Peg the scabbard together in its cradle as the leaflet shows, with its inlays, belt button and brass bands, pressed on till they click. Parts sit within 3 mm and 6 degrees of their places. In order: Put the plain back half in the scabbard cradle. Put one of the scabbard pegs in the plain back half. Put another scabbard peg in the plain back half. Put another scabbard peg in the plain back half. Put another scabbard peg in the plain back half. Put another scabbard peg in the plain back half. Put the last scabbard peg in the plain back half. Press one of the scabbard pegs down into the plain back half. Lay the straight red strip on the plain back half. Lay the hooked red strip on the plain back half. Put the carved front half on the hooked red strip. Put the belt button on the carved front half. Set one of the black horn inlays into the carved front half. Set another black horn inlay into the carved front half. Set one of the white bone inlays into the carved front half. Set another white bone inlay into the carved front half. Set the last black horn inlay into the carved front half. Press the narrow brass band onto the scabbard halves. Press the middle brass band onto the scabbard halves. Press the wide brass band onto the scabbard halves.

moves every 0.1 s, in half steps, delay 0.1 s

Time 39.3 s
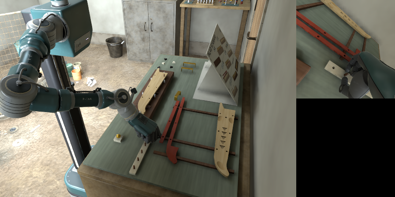C536 R493672411500600500594500465005t517532606i518562608m506543574r490541566l479540559e402592383

Rt500505500i500495500
Ri501495500
Ri501495500
Ri501495500
Rt500501500i500495500
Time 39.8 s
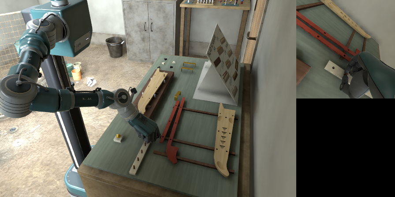C536 R493672411500600500594500465000t517537606i519556608m506543574r490541566l479540559e402592383

Rt500497500i500499499
Rt500500498i500497497m500500498r500500498l500500499
Rt501502498i501497497m500500497r500500497l500500497
Rt501504498i501496498m500500497
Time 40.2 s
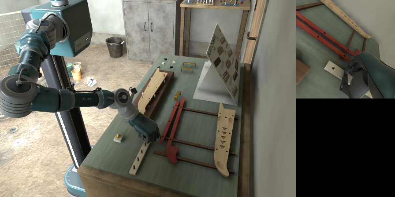C536 R493672411500600500594500465000t517535606i519555608m506543573r490541566l479540559e402592383

Rm500500497r500500497l501500498
Rm500500497r500500497l501501498
Rt500502500m500500497l501501498
R497496503m500500497r500500497l500500498
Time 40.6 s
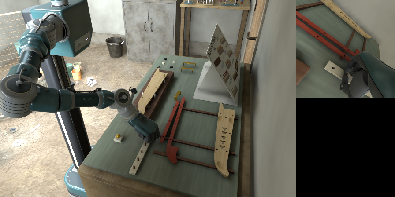C536 R493673411500600500594500465000t518537605i519555608m507544569r490541562l479540555e402592383

R496490501m500500497l500500498
R496480501m500500497r500501497l500500498
R497470510m500501498l500501498
R500462523t500502499i500495498
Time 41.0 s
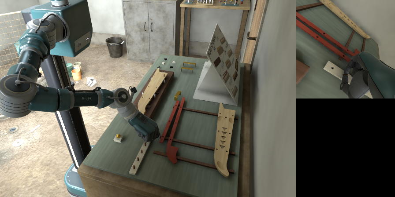C536 R493669411500600500594500465000t518537606i519554607m507544565r490541558l478541553e401591383

R506458549i500497499r500501499
R511458579t500501499m500500501r500501501l500500501
R514464598t500502499m500500502r500500502l501499502
R514472604e568512515
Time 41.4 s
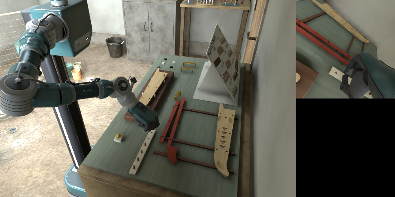C536 R495661425500600500594500465000t518536606i519553608m507544566r490542559l478541553e408591384

R515478606m500500502e579512521
R515482606e583514526
R513486606e586518534
R513490608e589522543
